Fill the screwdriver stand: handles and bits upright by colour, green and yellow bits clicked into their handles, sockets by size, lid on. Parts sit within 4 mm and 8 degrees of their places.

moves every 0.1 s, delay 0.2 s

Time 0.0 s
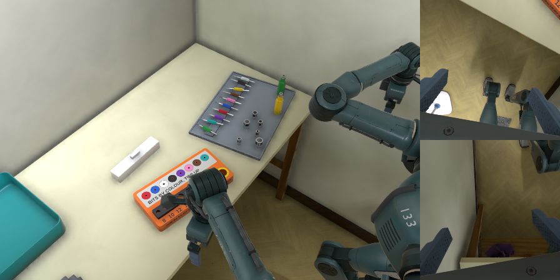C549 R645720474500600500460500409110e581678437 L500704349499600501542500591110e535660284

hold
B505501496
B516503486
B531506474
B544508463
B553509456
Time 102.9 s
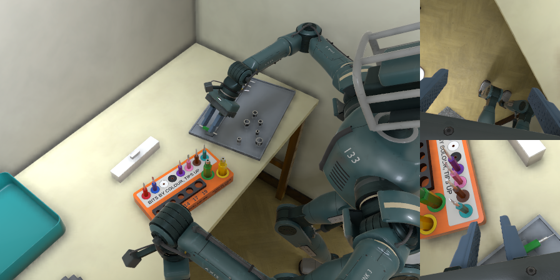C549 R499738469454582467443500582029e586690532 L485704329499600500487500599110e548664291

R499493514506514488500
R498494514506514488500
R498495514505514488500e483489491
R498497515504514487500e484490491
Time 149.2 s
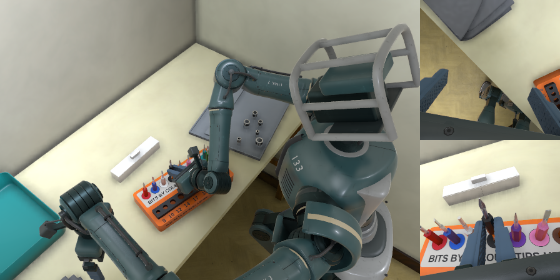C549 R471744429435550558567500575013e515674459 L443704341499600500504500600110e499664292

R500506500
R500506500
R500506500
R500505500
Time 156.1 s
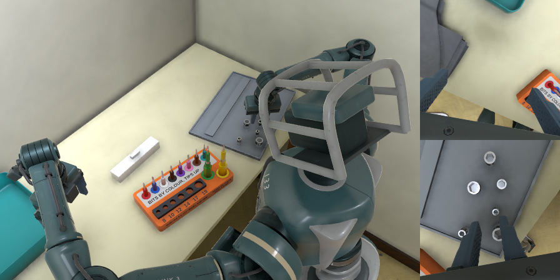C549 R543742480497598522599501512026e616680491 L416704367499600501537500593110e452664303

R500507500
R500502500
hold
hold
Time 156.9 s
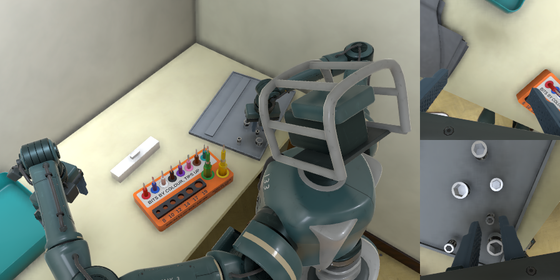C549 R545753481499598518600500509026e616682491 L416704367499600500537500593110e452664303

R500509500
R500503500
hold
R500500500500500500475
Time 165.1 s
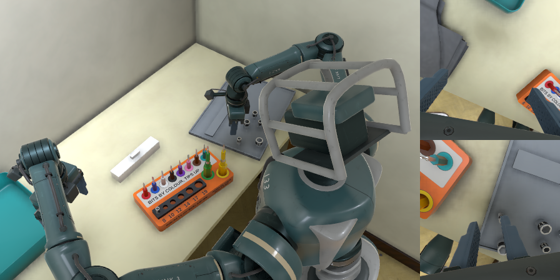C549 R522739469497600500493500600029e594677495 L416704367499600501537500593110e452664303

R503517502
R500508501
R500502500
hold
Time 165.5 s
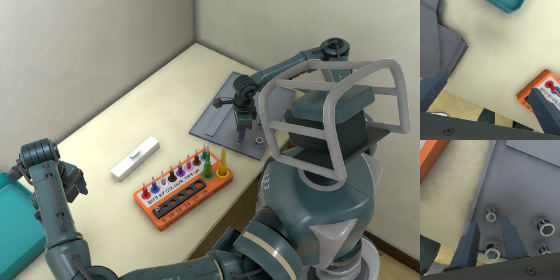C549 R528750472500600499490501600029e598681495 L416704367499600500537500593110e452664303

hold
R499508500
R499515501
R500518501
R500515500
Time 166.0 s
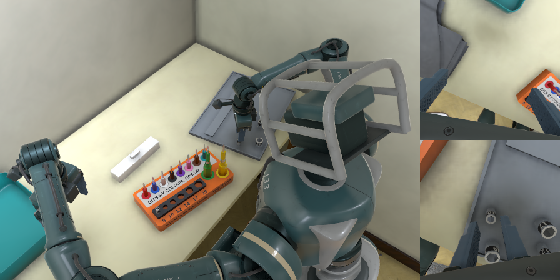C549 R528752472500600500490500600029e598682495 L416704367499600500537500593110e452664303

R500509500
hold
hold
R500500500501500500471
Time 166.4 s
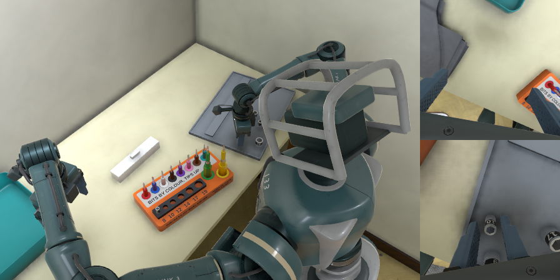C549 R528759472500600499490501600029e597684495 L416704367499600500537500593110e452664303

hold
hold
hold
hold
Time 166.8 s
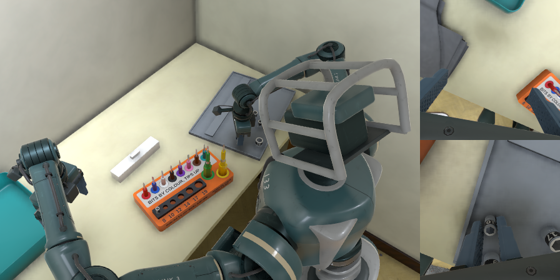C549 R528759472500600500490500600015e597684495 L416704367499600500537500593110e452664303

hold
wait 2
R500494500
R499486499
R494475497
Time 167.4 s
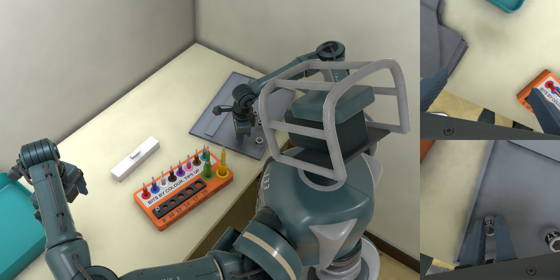C549 R528758472500600500490500600013e597684495 L416704367499600500537500593110e452664303

R487466494500499500500e491484500
R478463488e477480499
R469463481500499500500
R464467476
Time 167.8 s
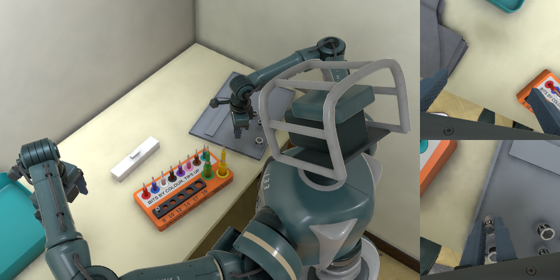C549 R524746470500600500490500599013e595680495 L416704367499600500537500593110e452664303

R462471473500499500500
R461475470500499500500
R460479467500499500500e452484484
R461484464500498500500e453486481
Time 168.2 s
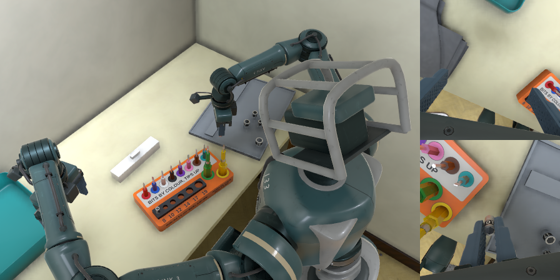C549 R508732459500600501488500599013e578672493 L416704367499600500537500593110e452664303

R462487462e455490478
R463491460e456493475
R464494458499499501500e457495472
R467499456
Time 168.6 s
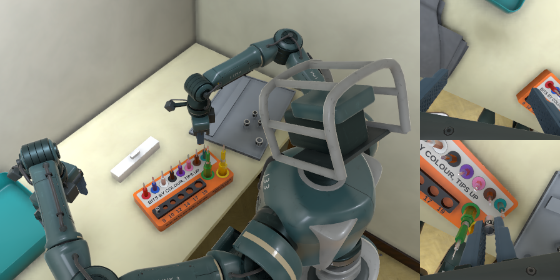C549 R491726443501600501486499599013e557666485 L416704367499600500537500593110e452664303

R469503455500499500500
R471508454500498500500
R474514453
R479522455500499501500
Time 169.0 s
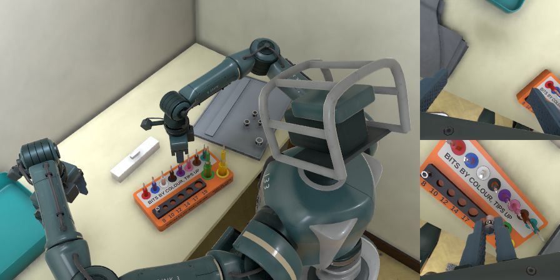C549 R477726423501600500485500599013e538665471 L416704367499600500537500593110e452664303

R483528459500499501500
R489533469
R494534479500499500500
R497527490
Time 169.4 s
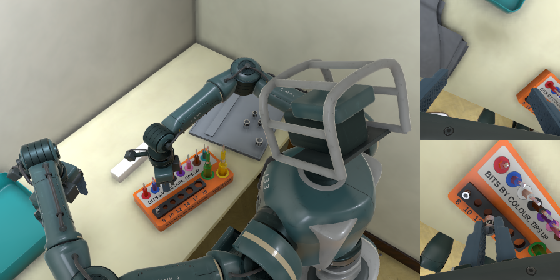C549 R469736404501600500483500599013e525671456 L416704367499600500537500593110e452664303

R499518497500499500500
R500508500
hold
hold
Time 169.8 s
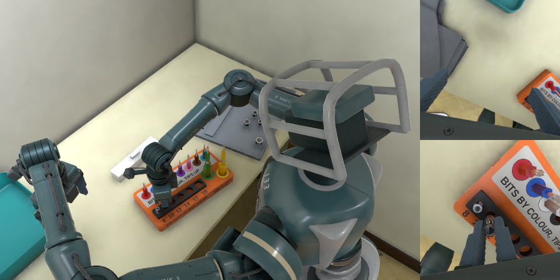C549 R468746400501600501482500598013e521677451 L416704367499600500537500593110e452664303

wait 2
R500500500
R500502500
R500505500
R501506500
R501505500
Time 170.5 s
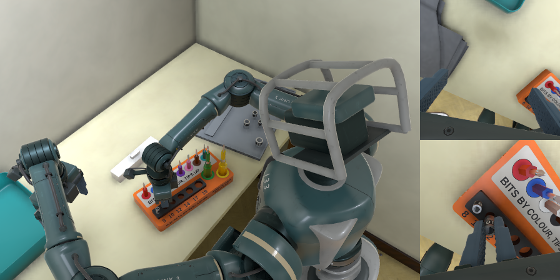C549 R468747400501600501482500598013e521678451 L416704367499600500537500593110e452664303

R500505500
R500505500
R500505500
R500505500
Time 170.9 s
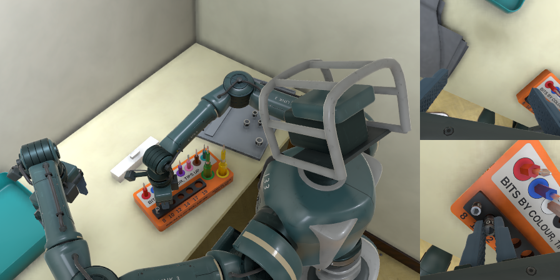C549 R468749401501600501482499598013e521679451 L416704367499600500537500593110e452664303

R500505500
R500505500500500500510
hold
hold
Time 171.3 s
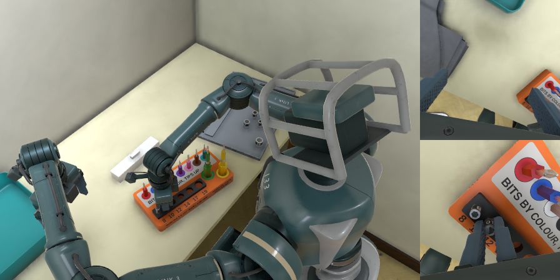C549 R468751400501600501482500598013e521680451 L416704367499600500537500593110e452664303

hold
hold
hold
R500495500 Le501504500
R500487501
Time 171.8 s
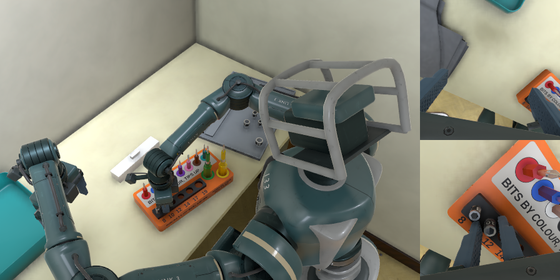C549 R468752400501600501482500598023e521680451 L416704367499600500537500593110e452664303

R502476505
R504467510
R509465521500499499500
R515467532500498498508
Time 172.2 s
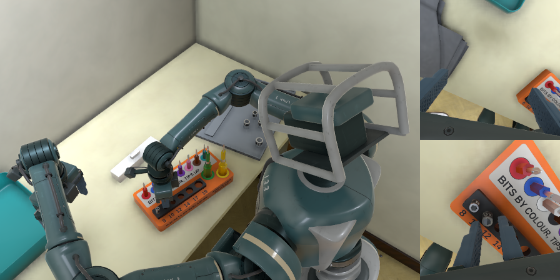C549 R468745402501600501482500598023e522678452 L416704367500600500537500593110e453665303

R519472539500498498500
R522477541501498498500
R525482542501498498500
R527486542500498498500
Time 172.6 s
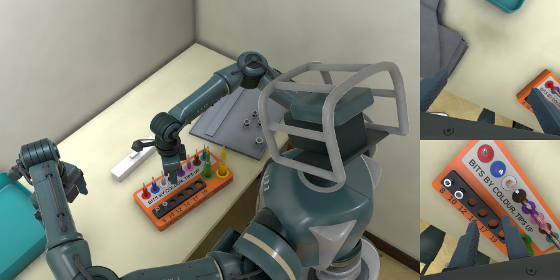C549 R475731416503600501479500598031e530671462 L416704367499600500537500593110e453665303

R528488543500498498500
R529490542501499497500
R531493541501499497500
R532496541501498498500
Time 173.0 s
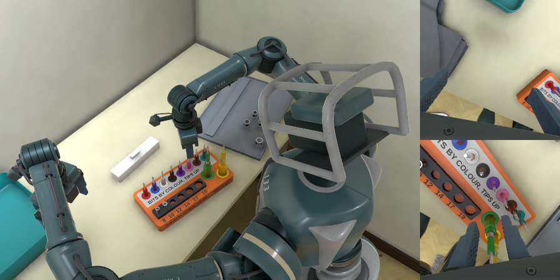C549 R487725435505600501476500597031e544668476 L416704367500600500537500593110e453665303

R533498541501498498500e541500521
R534500540501498498500e542501518
R535502538500498498500e542505516
R536504538500498498500e543508514
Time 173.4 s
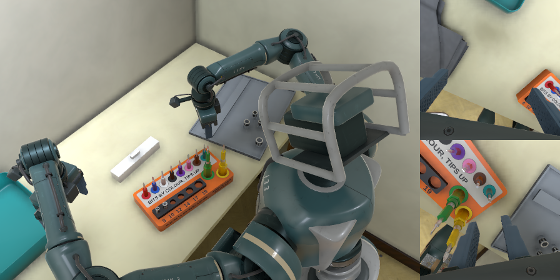C549 R501723453508600503474500596031e561668486 L416704367500600501537500593110e453665303

R537506537501498498500e543508511
R538508535501498498500
R538511534501499497500
R539514533501499497500
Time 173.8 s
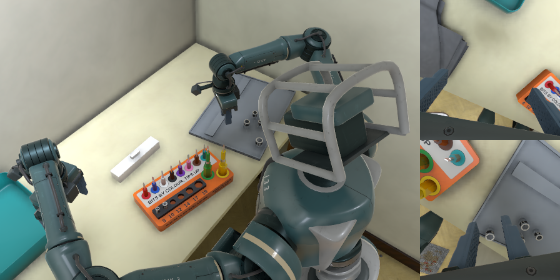C549 R517725469510599503471500596031e580670493 L416704367499600501537500593110e453664303

R538517531501498498500
R538519529501498498500
R537524526500498498500
R535528523500498498500
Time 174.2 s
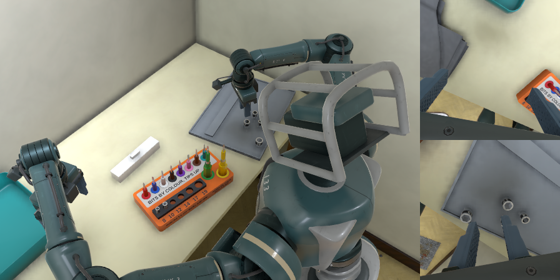C549 R534732484513599505468500595031e599677494 L416704367500600501537500593110e452665303

R528531517501498498500
R519532511
R509525506501499499500
R503516502
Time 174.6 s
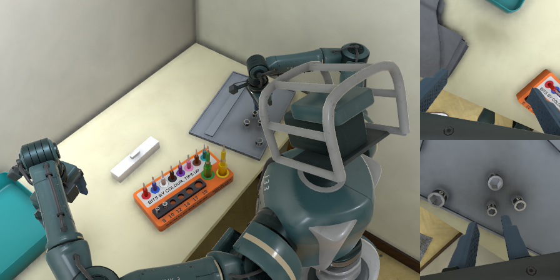C549 R547745493515599505466500594031e613683492 L416704367499600500537500593110e453665303

R500507500e499497500
hold
hold
hold
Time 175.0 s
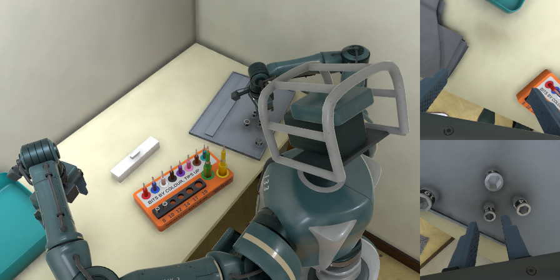C549 R549751494516599506465500594031e615685492 L416704367499600500537500593110e453665303

R499508500
R499515500500499500500
R500517500
R500515501
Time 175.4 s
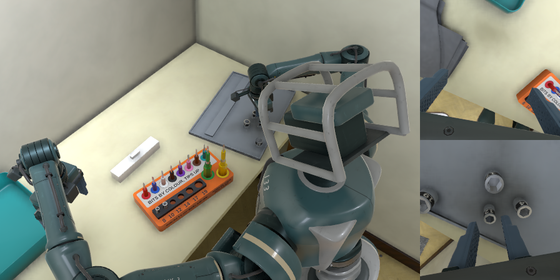C549 R549753494516599506465500594031e614685492 L416704367499600500537500593110e453665303

R500509500
hold
R500500500
R500500500500500500469
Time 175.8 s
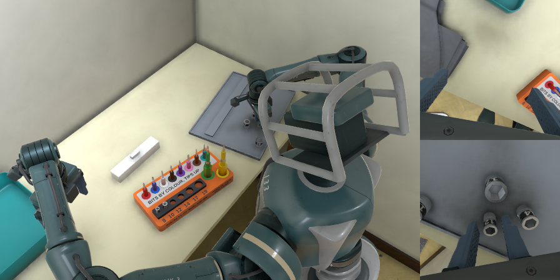C549 R549758494516599506464500593031e613686493 L416704367499600500537500593110e453665303

hold
hold
hold
hold
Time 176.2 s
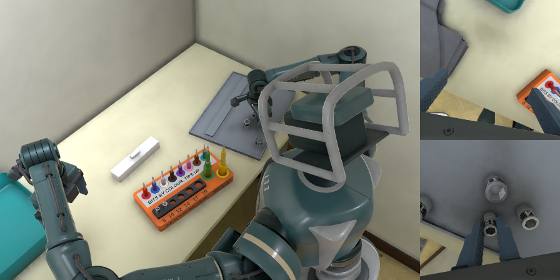C549 R549758494516599506464500593017e613686493 L416704367499600500537500593110e453665303

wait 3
R500494500
R498487499
R490479495
R480472489
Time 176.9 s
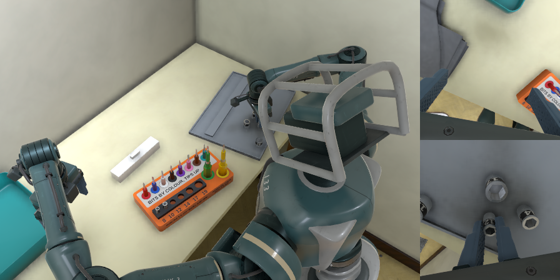C549 R549757494516599506464500593016e613686492 L416704367499600500537500593110e453665303

R470469482
R464468476500499500500
R462470472e459482504
R462472471500499500500e457481501
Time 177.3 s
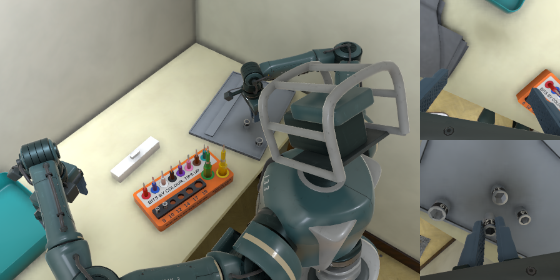C549 R541746489516599506464500593016e606683494 L416704367499600500537500593110e453665303

R462474469e456482498
R462476467499499500500e453484494
R462478465e454484491
R463480464500499500500
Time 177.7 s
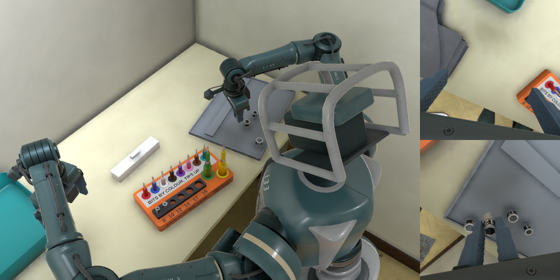C549 R524733476516598507463499593016e587675494 L416704367499600500537500593110e453664303

R464482463
R464483461500499500500
R465486459
R466489458500499500500
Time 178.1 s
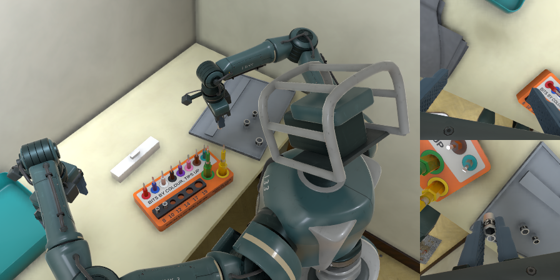C549 R508724460516598507462500592016e567668489 L416704367499600500537500593110e453665303

R467492457
R468496455500499501500e461493469
R469500453500498501500
R471505453
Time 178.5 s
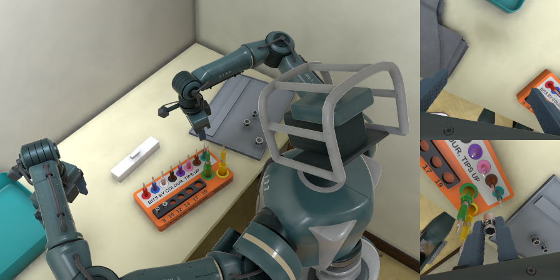C549 R493719441517598507460500592016e547665478 L416704367499600500537500593110e453665303

R473513454
R476520456499499500500
R481530460
R485538467500499501500
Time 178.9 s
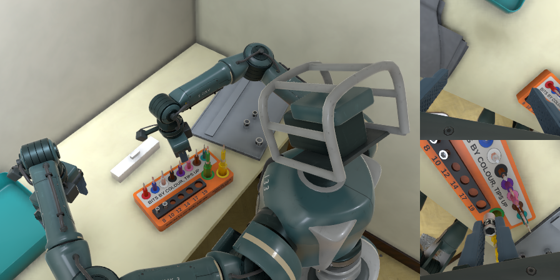C549 R480721421516598508459500591016e531665462 L416704367499600500537500593110e452664303

R491542478500499501500
R495540488
R498530495
R500518499500499500500
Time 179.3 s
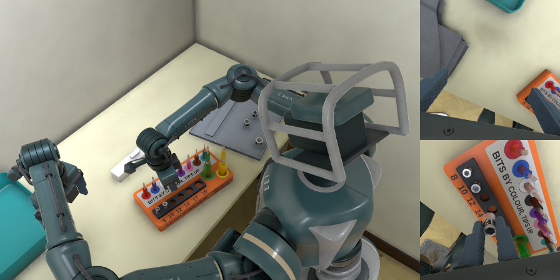C549 R474737406516598508457500590016e522674450 L416704367499600500537500593110e452664303

R501508500
hold
hold
hold
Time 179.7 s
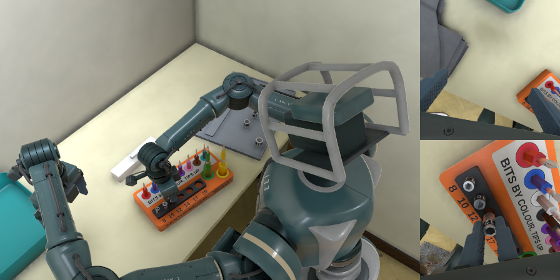C549 R473746405516598508456500590016e521679449 L416704367499600500537500593110e452664303

R499502500
R499504500
R500505500
R500505500
R500505500
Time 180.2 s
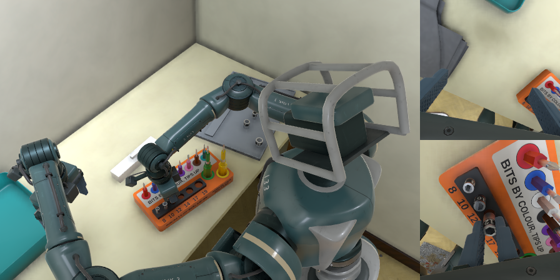C549 R473747405516598508456500590016e520680449 L416704367499600500537500593110e453664303

R500505500
R500505501
R500505500
R500505500
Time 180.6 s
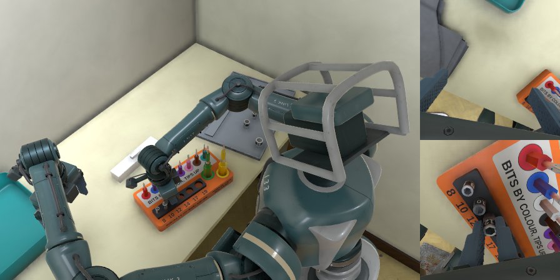C549 R473749405516598508456500590016e520681449 L416704367499600500537500593110e453664303

R500505500500500500511
hold
hold
hold
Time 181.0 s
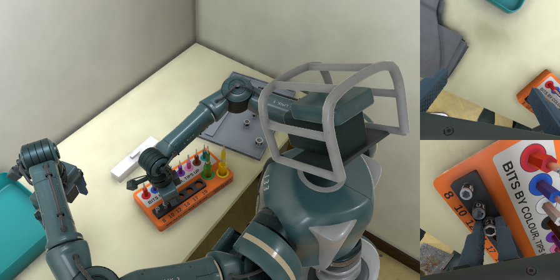C549 R473751405516598508456500590017e520682449 L416704367499600500537500593110e453664303

hold
hold
R500494500
R500487501
R502476506
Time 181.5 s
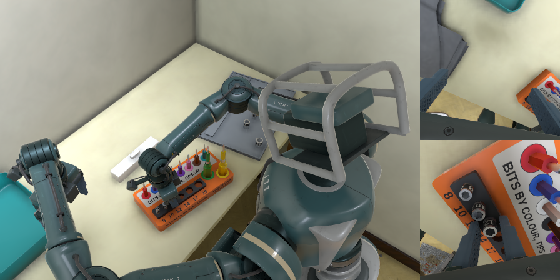C549 R473751405516598508456500590027e520682449 L416704367499600500537500593110e453664303

R504467513
R509466525500501500500
R514470537500501500507
R518477545500501500500
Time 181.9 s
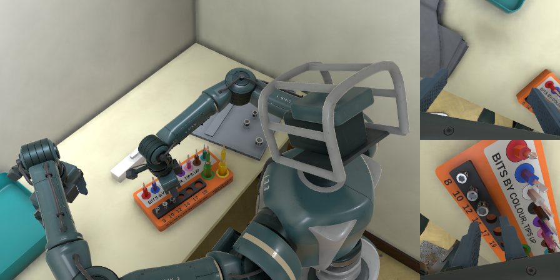C549 R474740409516598508456500590027e522677452 L416704367499600500537500593110e453664303

R520482547
R523487547500501499500e532489533
R525490548
R526494547500501500500
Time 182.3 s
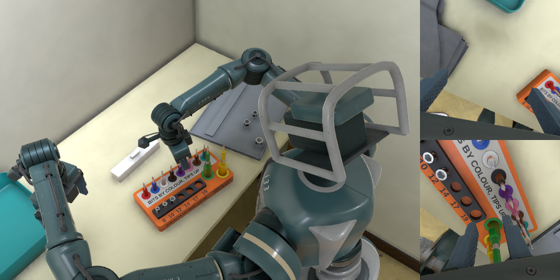C549 R482730429516598507458500591034e533670466 L416704367500600501537500593110e453664303

R527496547500502500500
R528499546
R529501545
R531503544501501499500
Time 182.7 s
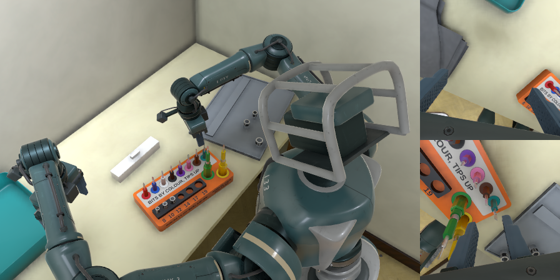C549 R494728449516599507460500592034e549668480 L416704367500600501537500593110e452664303

R532505544
R533507543500501500500e544504515
R534508542
R535509540500501500500
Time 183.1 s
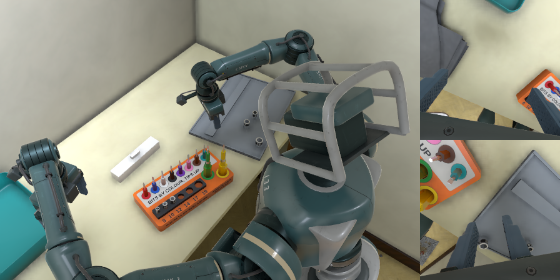C549 R507730469516598507461500592034e567671490 L416704367500600501537500593110e452664303

R535512538
R536515537500501500500
R537516536
R538519534500501499500
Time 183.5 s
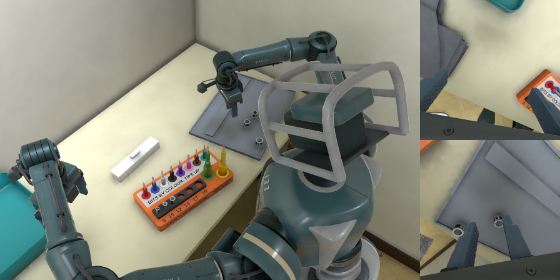C549 R522734486516599506462500592034e586674494 L416704367500600501537500593110e453664303

R537521531501502499500
R532523526
R526523520500501500500
R516519512e514503497
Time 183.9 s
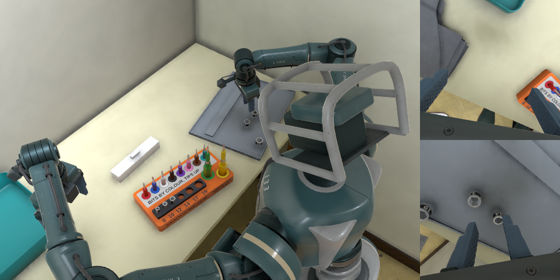C549 R539743501516598506464500593034e603681494 L416704367500600501537500593110e453664303

R506514505
R500507500
hold
hold
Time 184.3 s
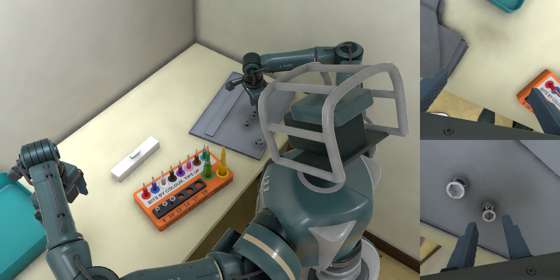C549 R544750505517598506464500593034e609683493 L416704367500600500537500593110e453665303

hold
R500507500
R500515500500501501500
R500518500
R500515501
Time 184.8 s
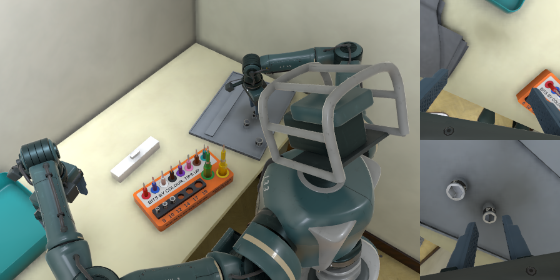C549 R544752505516598506464500593034e609683493 L416704367499600500537500593110e453665303

R500508500
R500502500
hold
R500500500500500500466
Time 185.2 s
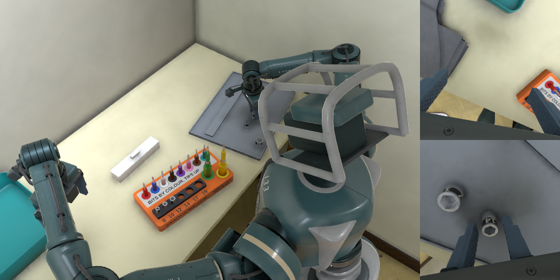C549 R544758505516599506465500594034e608685494 L416704367499600500537500593110e453665303

hold
hold
hold
hold
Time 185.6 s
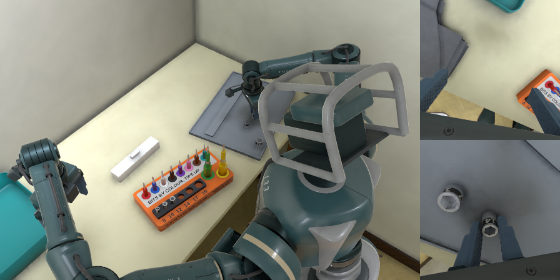C549 R544758505516599506465500594019e608685494 L416704367499600500537500593110e453665303

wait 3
R500494500
R499487499
R494476496
R488467492
